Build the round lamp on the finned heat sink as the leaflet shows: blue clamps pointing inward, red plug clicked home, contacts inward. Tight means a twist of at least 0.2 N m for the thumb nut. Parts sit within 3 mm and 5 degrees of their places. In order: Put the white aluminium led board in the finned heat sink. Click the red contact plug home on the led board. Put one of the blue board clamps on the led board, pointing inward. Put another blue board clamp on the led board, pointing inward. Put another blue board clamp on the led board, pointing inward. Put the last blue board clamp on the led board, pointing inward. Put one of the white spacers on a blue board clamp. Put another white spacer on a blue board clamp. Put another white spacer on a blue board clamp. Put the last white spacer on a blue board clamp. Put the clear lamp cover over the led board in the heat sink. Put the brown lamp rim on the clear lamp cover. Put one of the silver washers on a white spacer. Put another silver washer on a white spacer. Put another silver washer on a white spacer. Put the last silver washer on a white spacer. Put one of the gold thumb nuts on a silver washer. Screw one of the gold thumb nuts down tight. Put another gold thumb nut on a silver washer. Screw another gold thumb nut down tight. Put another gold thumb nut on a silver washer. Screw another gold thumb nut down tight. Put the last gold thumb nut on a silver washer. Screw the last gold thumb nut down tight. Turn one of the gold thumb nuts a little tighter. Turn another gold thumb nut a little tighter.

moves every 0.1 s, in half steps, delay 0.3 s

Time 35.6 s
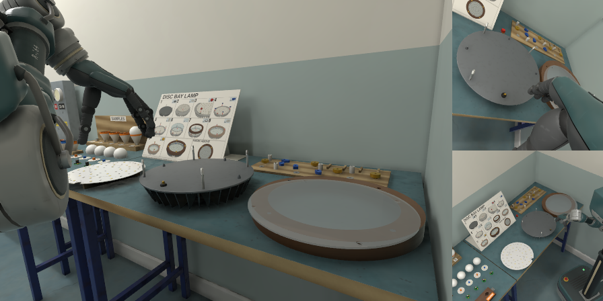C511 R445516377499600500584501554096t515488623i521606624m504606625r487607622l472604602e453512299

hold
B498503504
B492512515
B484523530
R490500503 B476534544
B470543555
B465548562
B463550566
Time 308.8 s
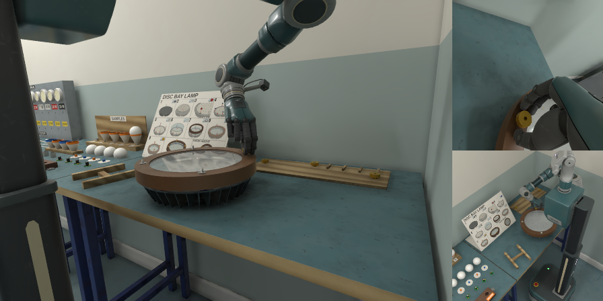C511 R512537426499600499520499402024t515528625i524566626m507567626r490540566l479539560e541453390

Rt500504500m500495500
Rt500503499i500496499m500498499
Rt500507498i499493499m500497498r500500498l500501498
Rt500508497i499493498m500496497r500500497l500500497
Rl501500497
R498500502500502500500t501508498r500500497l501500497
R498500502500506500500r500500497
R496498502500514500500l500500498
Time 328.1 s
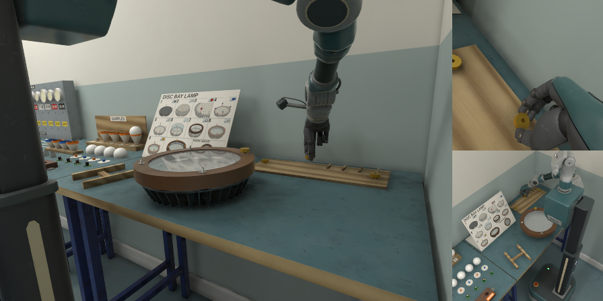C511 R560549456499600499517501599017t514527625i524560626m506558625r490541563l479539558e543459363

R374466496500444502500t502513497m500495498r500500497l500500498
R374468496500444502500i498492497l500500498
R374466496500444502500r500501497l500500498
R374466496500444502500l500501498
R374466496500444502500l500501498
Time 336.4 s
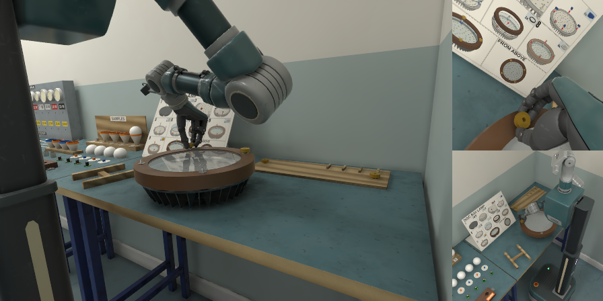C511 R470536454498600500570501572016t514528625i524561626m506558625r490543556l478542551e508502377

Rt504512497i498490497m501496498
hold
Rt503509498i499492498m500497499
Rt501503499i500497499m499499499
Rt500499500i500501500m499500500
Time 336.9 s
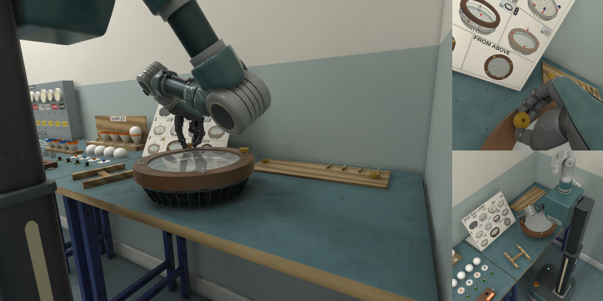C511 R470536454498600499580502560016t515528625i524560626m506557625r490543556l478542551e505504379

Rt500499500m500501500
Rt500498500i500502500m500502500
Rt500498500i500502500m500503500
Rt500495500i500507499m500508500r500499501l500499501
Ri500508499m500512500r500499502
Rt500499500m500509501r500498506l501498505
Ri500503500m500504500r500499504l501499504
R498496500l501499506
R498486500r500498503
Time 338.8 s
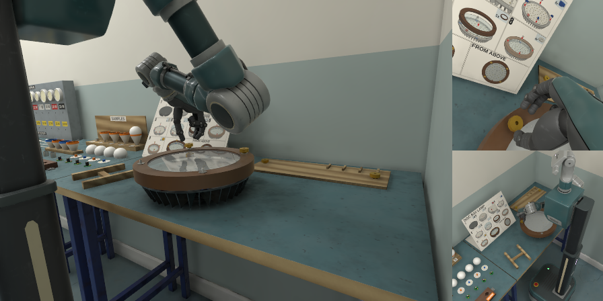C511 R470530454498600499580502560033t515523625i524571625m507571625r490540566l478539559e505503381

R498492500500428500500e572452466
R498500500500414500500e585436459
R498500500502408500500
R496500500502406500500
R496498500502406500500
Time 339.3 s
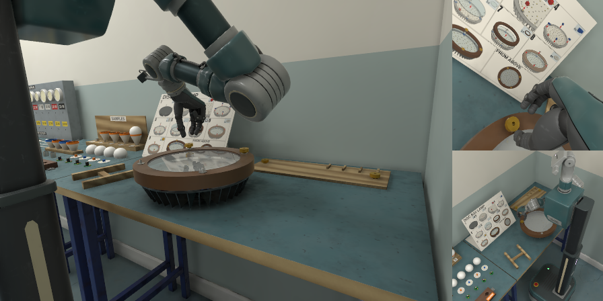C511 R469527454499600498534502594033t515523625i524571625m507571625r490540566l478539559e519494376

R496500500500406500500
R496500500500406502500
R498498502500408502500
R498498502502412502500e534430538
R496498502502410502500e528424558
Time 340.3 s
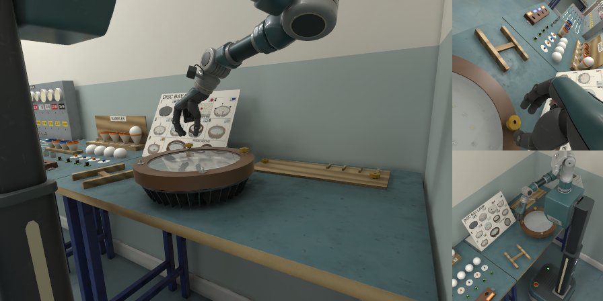C511 R469527454501600500404501528033t515523625i524571625m507571625r490540566l478539559e540459387

R496500500500406500500
R496500500500406500500
R496500500500406498500e459492578
R496500500500408498500
R496500500500408498500
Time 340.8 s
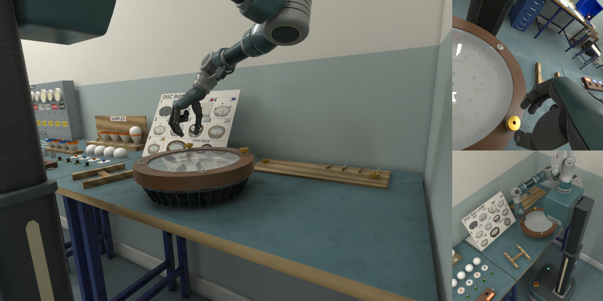C511 R469527454499600500417499445033t515523625i524571625m507571625r490540566l478539559e532460406

R498500500500406498500e456484561
R498500500500406498500
R496500500500408498500
R496500500500414498500e465482540
R496500500500424498500
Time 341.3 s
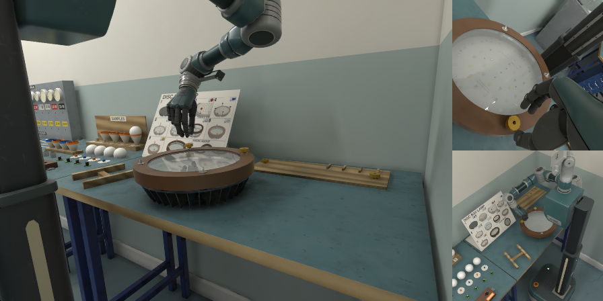C511 R469527454499600500488500401033t515523625i524571625m507571625r490540566l478539559e520456423

R496510500500448498500
R496520498500472500500
R498516498
R498506498500498500500
hold
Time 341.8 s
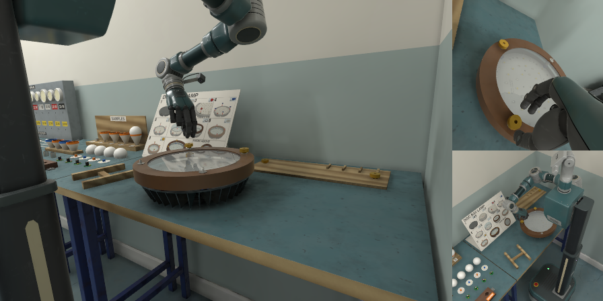C511 R469529454499600499545500411033t515523625i524571625m507571625r490540566l478539559e514454430

hold
R498512500
R498526502
R498528500500500498500
R498522500
R498514500
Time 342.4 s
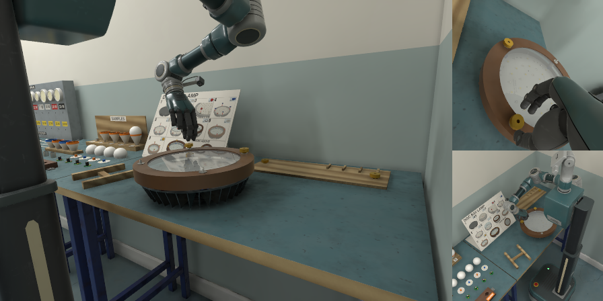C511 R469532454499600499546500411033t515523625i524571625m507571625r490540566l478539559e513456430

hold
hold
hold
Rt500507499i500495500m500496500
R498498498
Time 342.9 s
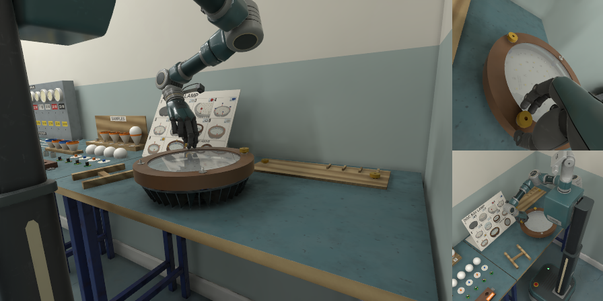C511 R469536454500600499546500411033t515523625i524571625m507571625r490540566l478539559e512457430

Rt500506500i500495500m500496500
Rt500504500i500495500m500496500
Rt500498500i500495500m500496500
Ri500495500m500496500
Rt500503500i499499500m499500500
Rt501508499i499497499m499498499r500500499l501500499
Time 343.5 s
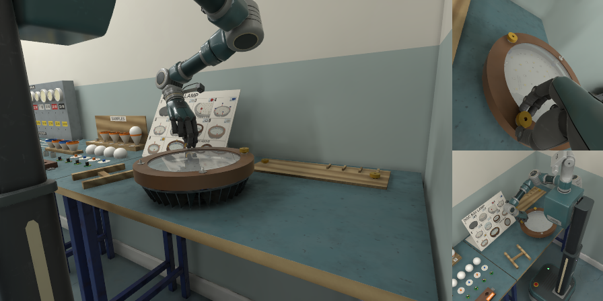C511 R469536454500600499546500411021t515529625i524564626m507565625r490540566l478539559e512457430

Rt501512497i499496498m500497498r500500497l501500497
Rt501512497i499494498m500495498
R496500500502502500500i499493498m500494498r500500497
R496500500500506500500r500500497l500500498
R498500500500514500500l500500498
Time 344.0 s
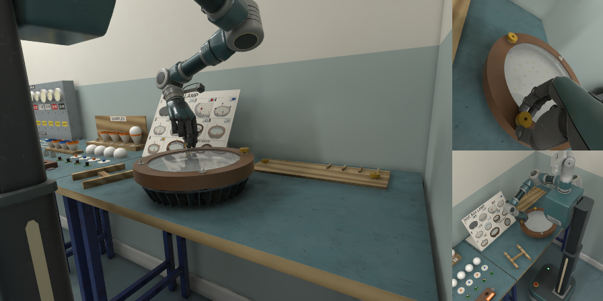C511 R469536454500600499546500411019t515530624i524564625m506564625r490540564l479540557e512457430

R496500500500524500500r500500497l500500498
R496500498500548500500r500500497l500501498e513508485
R498502498500584500500
R498502498500608500500r500501497l500501498e541522450
R498502498500616500500
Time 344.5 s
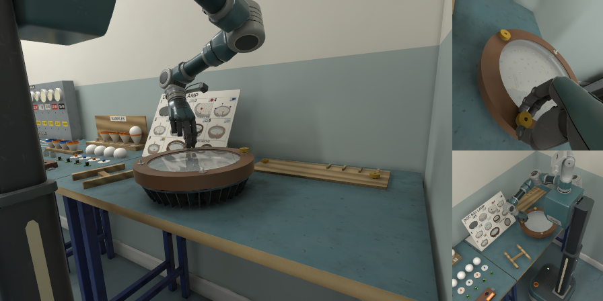C511 R469536454500600500526500403018t514530624i524563625m506564625r490540560l479540554e514459428

R498502500502618500500e553520427
R496502500502618500500t501511497r499501499l500501498
R496502500502616502500e554512411
R498504500502614502500
R498502500502608500500r500502499
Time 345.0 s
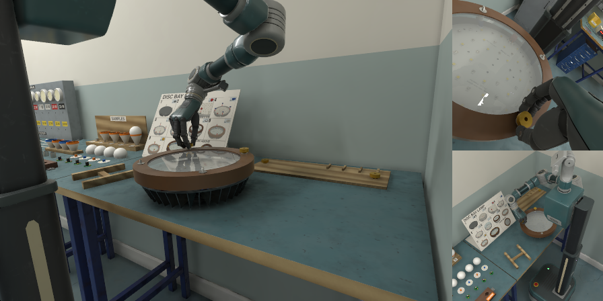C511 R469536454501600500429500430018t514530624i524563625m506564625r490541557l478541552e527464411

R498502500500600500500e533500418
R498502500502588500500
R498502500502578500500
R498502500502572500500
R498502502502570500500
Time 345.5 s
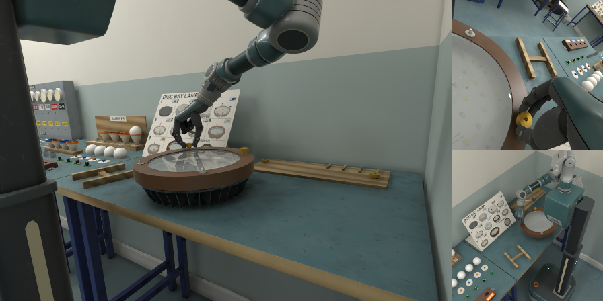C511 R469536453500600499402500517018t514530624i524562625m506564625r490543556l478542551e537465389

R496504500502568498500
R496502500500568498500
R498504500500566498500
R498504500502566498500
R498502500502568498500
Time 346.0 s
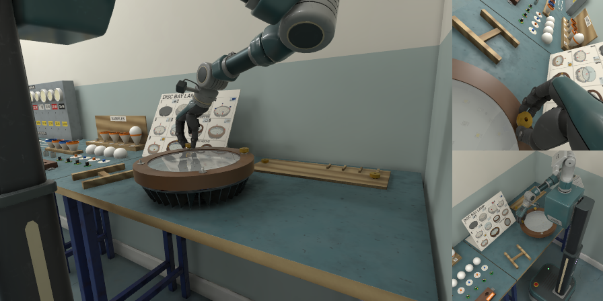C511 R468536453499600498432501574018t514530624i524562625m506564625r490543556l478542550e538468377

R498502500500570498500
R498504500500576498500
R498502500500584498500e446568501
R498502500500592496500t503512497i499496499
R498502500500598496500
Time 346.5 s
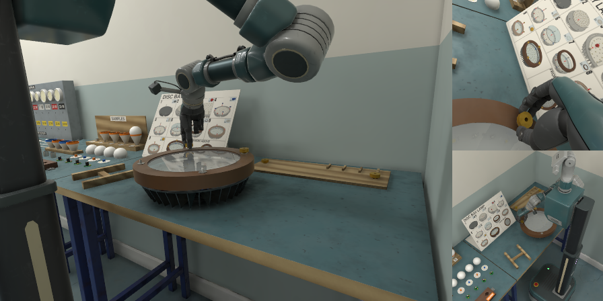C511 R468536454498600499490501599018t513530624i524562625m506564625r490543556l478542550e529484370

R498502500500600498500e410572536
R498502500500600498500
R498502500498576498500
R496502498498538496500
hold
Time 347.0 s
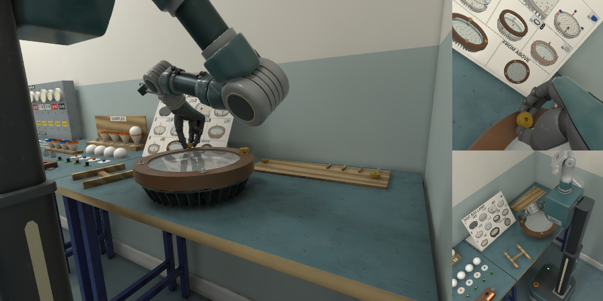C511 R468536454498600500571502571018t514530624i524562625m506564625r490543556l478542550e508502377

hold
R498500498498496500500t502509498i499496499m500496499
R498498498498486500500t500503500i500499500m500499500
R498498498500448498500t500499500i500501500m500501500e558468478
R498500498500408498500t499499500i500501500m500501500
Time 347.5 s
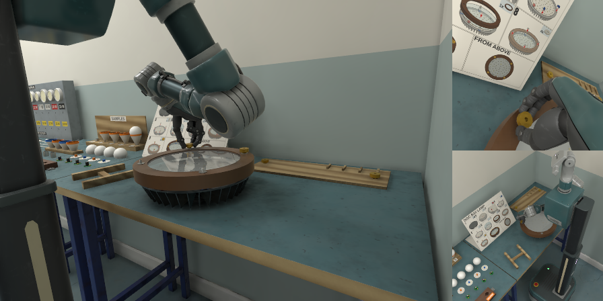C511 R468536454499600499581501559018t515530624i524562625m506564625r490543556l478542550e503505379

R500500498500388500500t499498500i500502500m500502500
R500500500500386502500t499498500i500502500m500503500e600410464
R496498500500390502500t500495500i500505500m500505500r500499501l500499501
R496498500500398502500i500505500r500499502l501497503
R498498502502408500500r500498506l500499504e557418514
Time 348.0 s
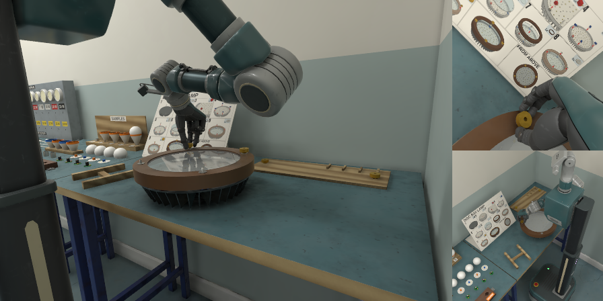C511 R469536454499600498507502600024t514527625i524566626m506567625r490543556l478542550e524490371

R498498502502416502500r500499504l500499503
R498498502500422502500t501500500r500497504l501500506
R498498502502428500500r500499505
R498498502502430500500
R498498500500432500500r500501503
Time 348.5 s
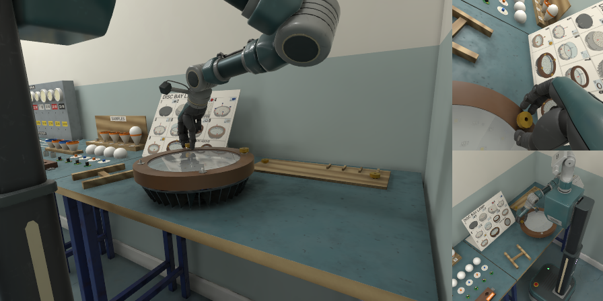C511 R469536454499600498439501579032t514523625i524570626m506570625r490541561l478540555e538470376

R498498502500430500500
R496498500500424500500r500500501
R494498500500412500500
R494500500500400500500l500499501
R496498500500392500500
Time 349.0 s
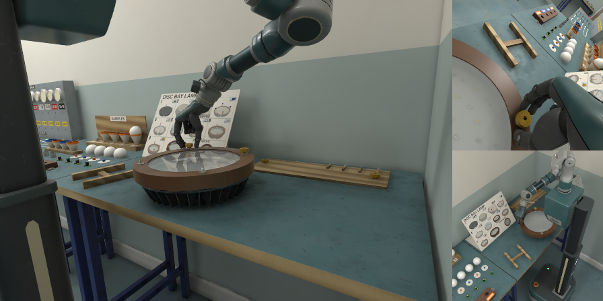C511 R469536454500600499403500525032t515523625i524571626m506570625r490540566l479540559e538462389

R496498500500388500500
R496498500500386500500e448492593
R496500500500386498500
R496500500500386498500e445482583
R498500498500384498500
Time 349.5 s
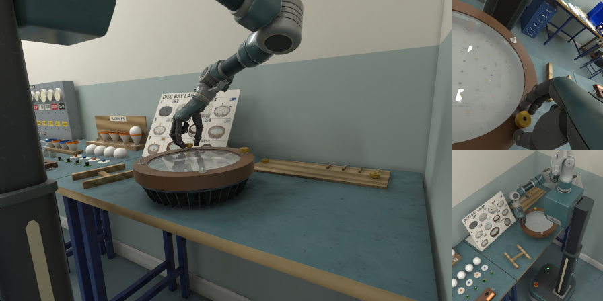C511 R469536454499600500425499433032t515523625i524571626m506570625r490540566l479539560e528463410

R498498498500384498500
R498500498502386498500e455474553
R498500500502386498500
R498500500502394496500
R496500498500434498500
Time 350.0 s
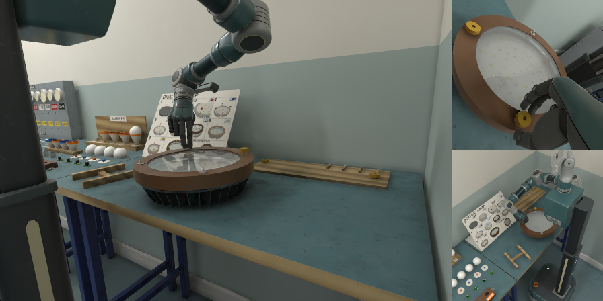C511 R469536454498600500521500402032t515523625i524571626m506570625r490540566l479539560e515457428

R498498500500476498500
R498500500500496500500
hold
R498500498
Rt500504500i500496500m500497500
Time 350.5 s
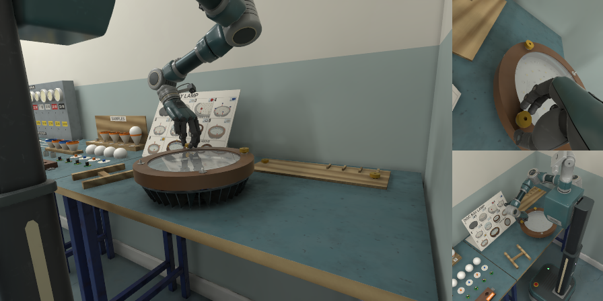C511 R469536454499600500567501426032t515523625i524571626m506570625r490540566l479539560e511454432

Rt500506500i500493500m500495500
Rt500506500
R498500498t500505500i500493500m500495500
Rt500505500i500493500m500495500
Rt500500499i499499499m500498500
Rt500506498i499497498m500499499l500501499
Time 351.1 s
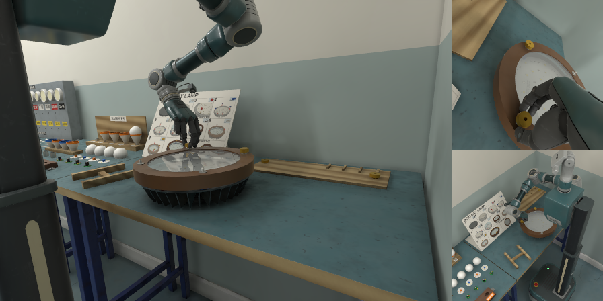C511 R469536454498600500567501425021t515529625i524565626m506566625r490540566l479539560e511454432

Rt501510497i499495498m500498498r500500497l500500498
R496500500t501514496i499493498m500496498l501500497
R496500500500504500500t501512497m500495498r500500497l501500497
R496500500500510500500r500500497
R498500500500518500500r500500497l501500497
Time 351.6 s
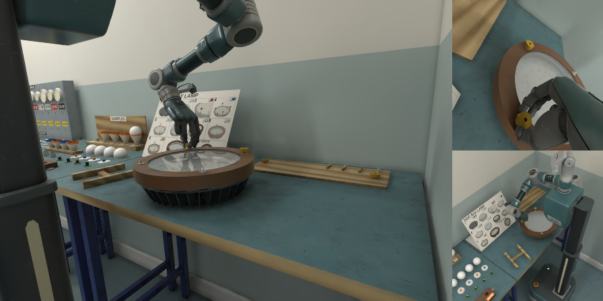C511 R469536454498600500567501425019t515530624i524563626m506564625r490540565l479539559e511454432

R498500500500532500500r500500497
R498500500500566500500e513516485
R498502500500598500500r500501497l500500498
R498502498498612500500
R498502498498614500500e541524448
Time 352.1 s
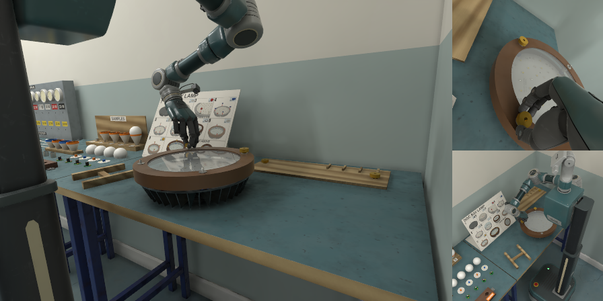C511 R469536454499600500550501413018t515531624i524563625m506564625r490540560l480539554e513456430

R498502498500614500500r499501498l500501499
R498502498500614500500e553516429
R496502498500614500500
R496504498500614500500r500501499l500501499
R496502498502610502500e548508409
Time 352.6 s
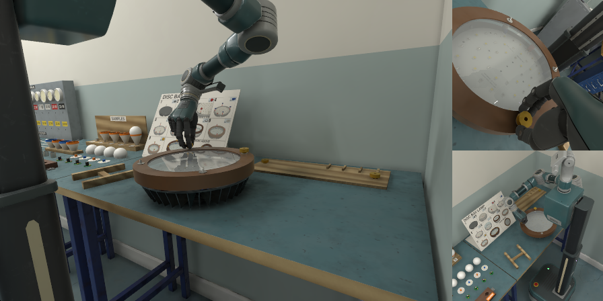C511 R469536454500600499451499413018t515531624i524562625m506564625r490541557l479540552e525462415

R498502500502604500500
R496504500500594500500t502511497r500502499l500501499
R496502500502584500500
R496502500502574500500e519494445
R498502500502570500500
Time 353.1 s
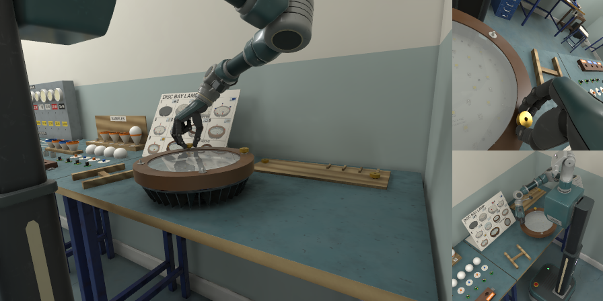C511 R469536454500600498400500495018t515531624i524562625m506564625r490542556l478541551e536464393

R498502500502566500500
R496502500502564500500
R496502500500564498500
R496504500500562498500
R496504500500562498500
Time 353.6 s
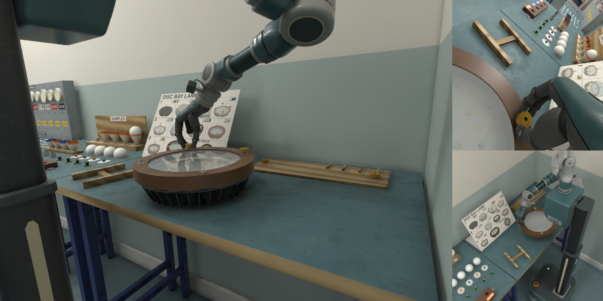C511 R469536453498600499419499559018t515531624i524562625m506564625r490543555l478542550e539464381

R496502500500564498500
R498502500502566498500
R498502500502570498500
R496502500500578496500
R496502500500586496500e439572510
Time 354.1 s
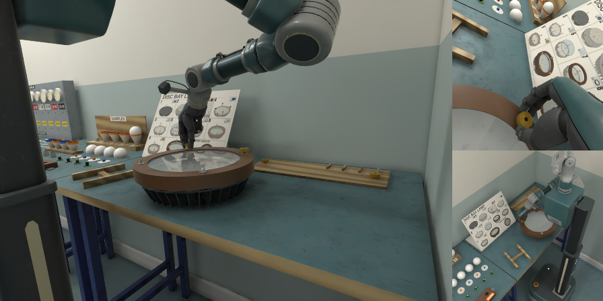C511 R468536454498600499465501594018t515530624i524562625m506564625r490543555l478542550e534477372

R496502500500594498500
R496502500500598498500
R496502500498598498500e407570540
R496502500498590496500
R496502498498558496500t504512497
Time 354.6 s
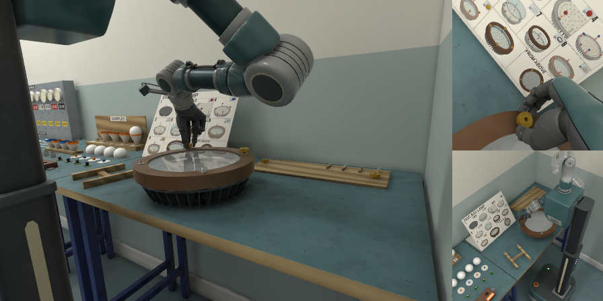C511 R468536454498600500541501591018t515530624i524562625m506564625r490543555l478542550e516497374

hold
hold
hold
R498500498500496498500t501508498i499495499m499496499
R498498498500484498500t500503500i500498500m500499500
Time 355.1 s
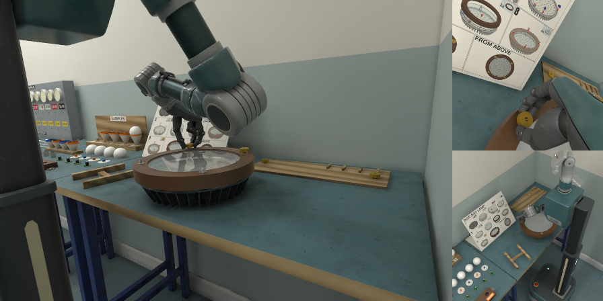C511 R468536454499600500581501558018t516531624i524562625m506564625r490543555l478542550e504504380

R498498498500446500500t500499500i500501500m500501500e558466478
R500500500500408500500m501502500
R500500500500388500500t499498500i500502500m500502500
R498500500500386500500t499498500i500502500m500503500e598408466
R496498500502390500500t499495500i500506500m500505500r500499501l500499501
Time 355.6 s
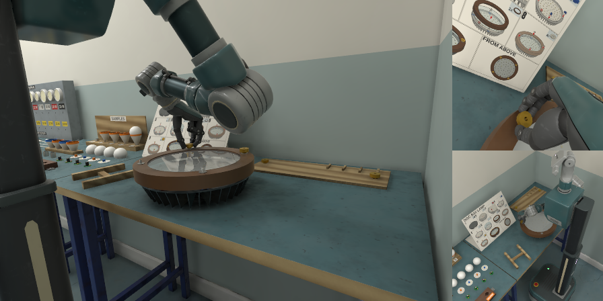C511 R468536454499600500563501578020t517529625i524564626m506565625r490543555l478542550e515498375

R498496500502398500500m500503500r500499502l501497503
R498496500502408500500i499504500r500498506l500499504
R498498502502414502500r500499504l501499503
R498498502500422502500r500498507l501500506
R500498502500428500500r500499505
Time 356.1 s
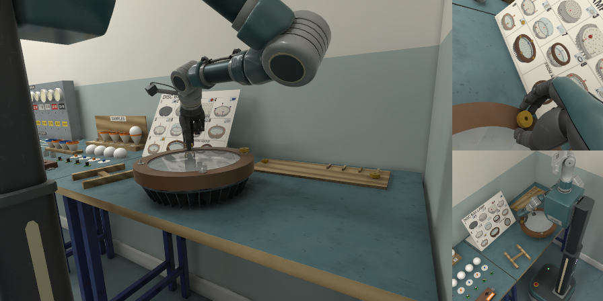C511 R469537453499600499471501596031t515524625i524570626m506570625r490542557l478540552e534476372

R498498502502432500500r500499505
R498498502502434500500l500500502
R496498500500432500500
R496500500500426500500
R494500500500412500500
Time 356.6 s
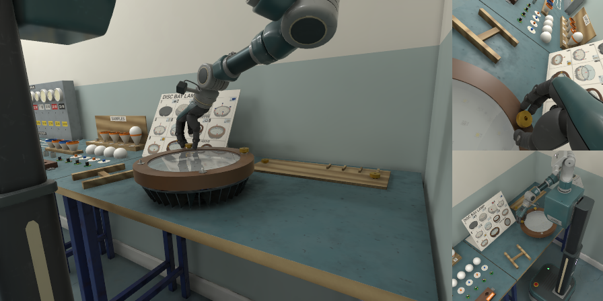C511 R469537454499600499417500556032t515523625i523571626m506570625r490540566l479539559e540462384

R494498502500400500500
R494498500500392500500e462500588
R496498500500388500500
R496498500500386500500
R496500498500384498500e444488589
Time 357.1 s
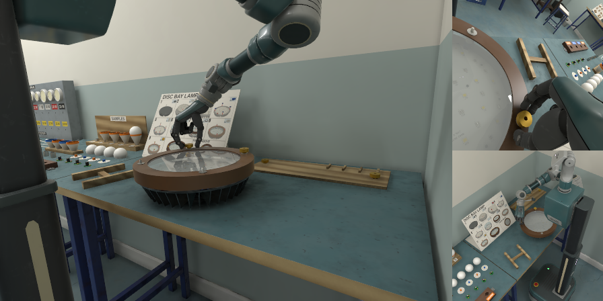C511 R469537454499600499402499480032t515523625i523571626m506570625r490540566l479539560e533462401

R496500498500384498500
R498500500500386498500
R498500500502386498500e448478563
R498498498502384498500
R498498498502384496500
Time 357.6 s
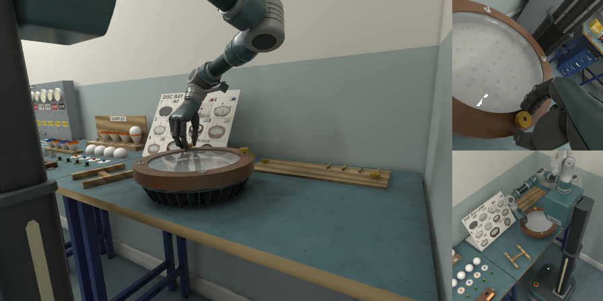C511 R469536454498600499469499405032t515523625i523571626m506570625r490540566l479539560e519459423

R498500500500394498500e468472536
R496500500500434498500
R496500500500476498500
hold
R498500498500500500500
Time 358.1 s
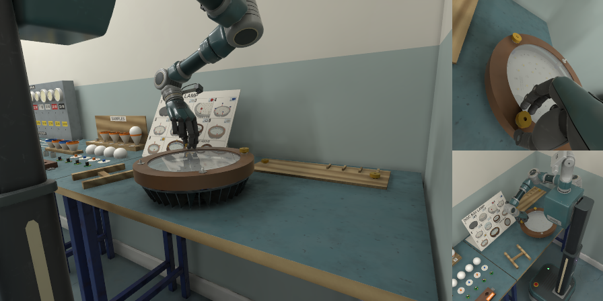C511 R469536454499600499563500423032t515523625i523571626m506570625r490540566l479539560e511452433

R498500498
Rt500504500i500496500m500498501
Rt500506500i500493500m500496501
Rm500495500
R496498500t500505500i500493500m500494500
